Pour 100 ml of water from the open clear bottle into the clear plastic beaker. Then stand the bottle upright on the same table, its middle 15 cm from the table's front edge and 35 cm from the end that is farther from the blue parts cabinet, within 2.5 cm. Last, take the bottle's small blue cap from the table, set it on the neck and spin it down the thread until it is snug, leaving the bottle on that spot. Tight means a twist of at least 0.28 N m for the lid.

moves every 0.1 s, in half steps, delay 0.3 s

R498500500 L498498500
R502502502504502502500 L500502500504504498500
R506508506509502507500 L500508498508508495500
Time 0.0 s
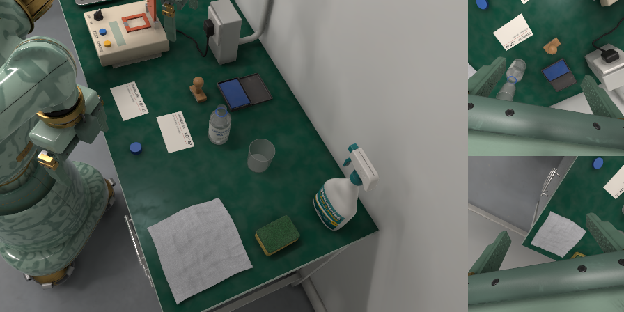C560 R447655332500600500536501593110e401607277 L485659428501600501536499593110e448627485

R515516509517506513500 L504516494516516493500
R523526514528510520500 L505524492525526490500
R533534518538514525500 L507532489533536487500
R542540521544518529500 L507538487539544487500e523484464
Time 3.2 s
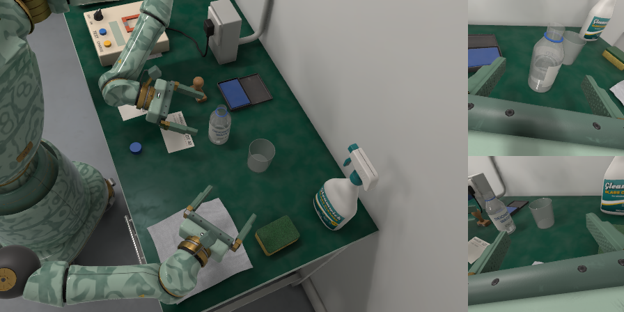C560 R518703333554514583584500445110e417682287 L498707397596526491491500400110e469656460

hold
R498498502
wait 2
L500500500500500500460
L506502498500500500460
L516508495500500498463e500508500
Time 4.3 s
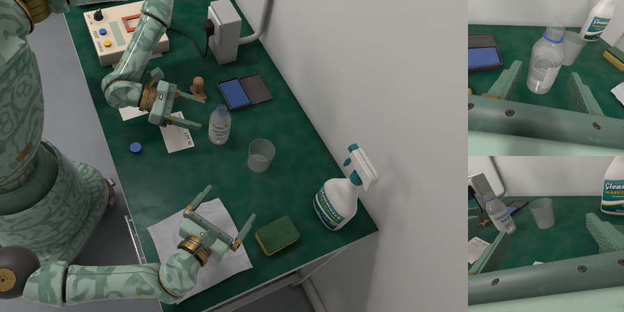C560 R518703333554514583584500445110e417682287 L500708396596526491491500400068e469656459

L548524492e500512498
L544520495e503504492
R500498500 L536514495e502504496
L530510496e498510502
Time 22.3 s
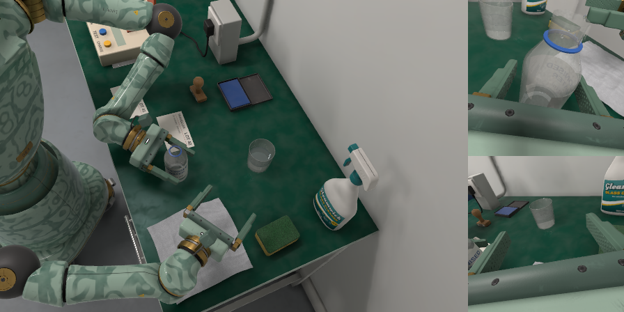C560 R518703333554514583584500445110e417681287 L491717361589526464463500407080e472670438

L450482522
R490500505500498500500 L446484526501496508500
R481502509498494500500 L450492530503492518500e489526519
R463504517496488500500 L464506531504486530500e489524517
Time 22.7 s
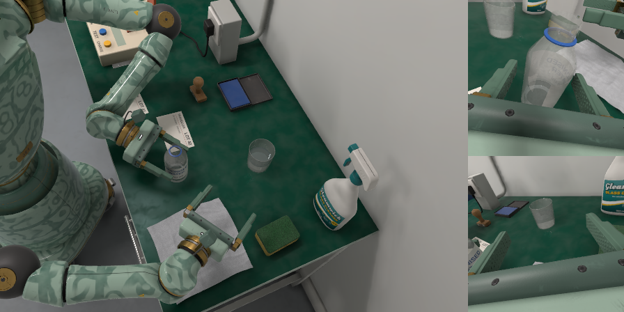C560 R518703333554514583584500445110e417681287 L484715364589526464462500407080e470673441

R448506524494482502500 L476518532505478542500e489522517
R432508529494478502500 L484526533506472552500e489518513
R420508536492474503500 L484526531506468556500e495508508
R413512539492472503500 L478524530502464558500e500496504
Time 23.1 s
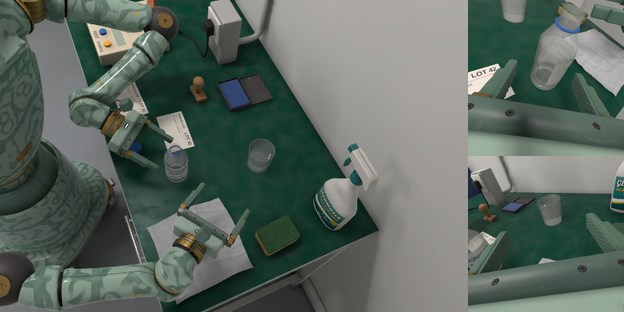C560 R511704337547517586588500452110e414683282 L476716371585546474473496404080e468678445

R413512539492472505500 L472518528501464560500e506482504
R420510536492474503500 L464508525499462560500
R434508529494478502500 L457500521496462558500
R452506522496482502500 L451492516494462557500
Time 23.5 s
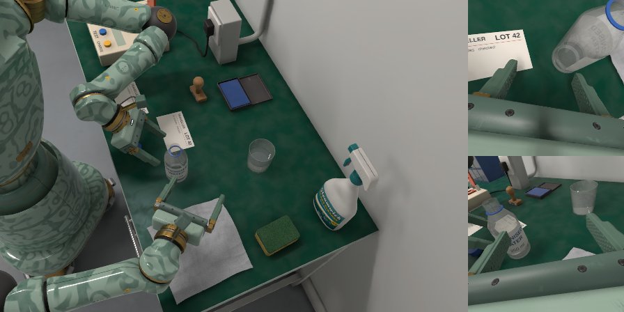C560 R493707344530523593595500469110e408684275 L472721377562578493500491400080e468678446

R467504515498488502500 L449486510494462557500
R483500507498494500500 L452482506494464551500
L458480501493470545500
L468484500494478533500
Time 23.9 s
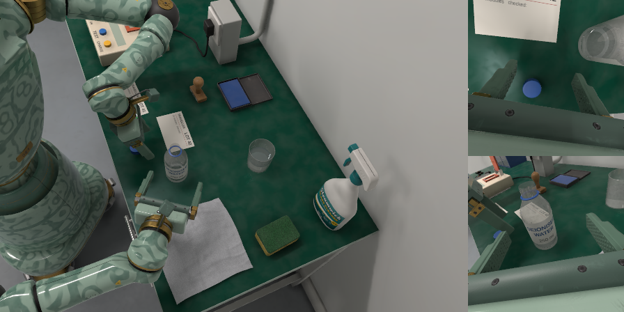C560 R483708349518526595598500481110e406684272 L463720381526596502530493405080e470671448

L478488500496486520500
L488494499499494510500
L496498500
hold
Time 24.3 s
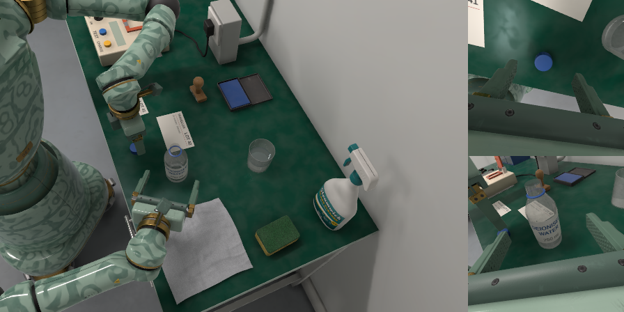C560 R482708349517526595598500482110e406683271 L456717381502600500548499412080e470669451

hold
R499504508500500500460 L500506500500500500460
R499510518500500500460 L500514500
R498520530500500500462 L500526500
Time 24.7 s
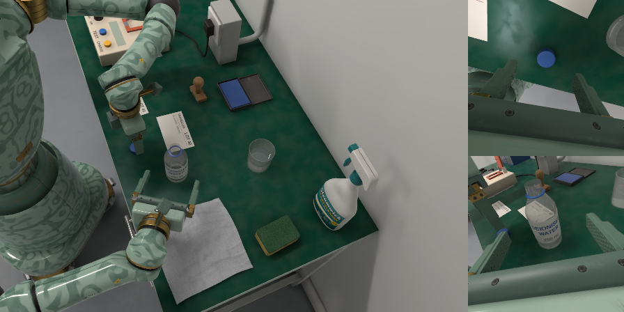C560 R482708349517526595598500482110e406683272 L455717381500600500548500412080e470669451

R499526542 L500534498
R500528548 L500538498
R502528552 L500540500
R502526550 L498534500
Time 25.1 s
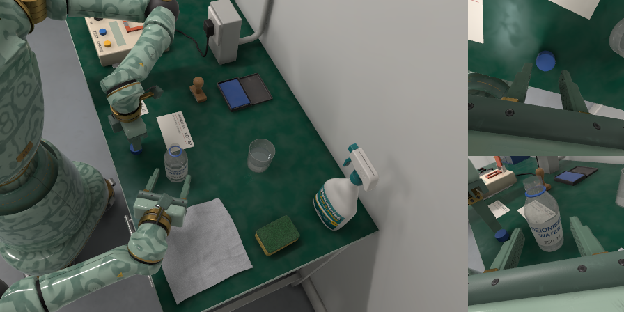C560 R482712355517526595598500482067e407686275 L456722381500600500548500412040e469672451

R504520548 L498526500
R505516540 L498516500e492520503
R504512532 L500508500
R502506522 L500504500
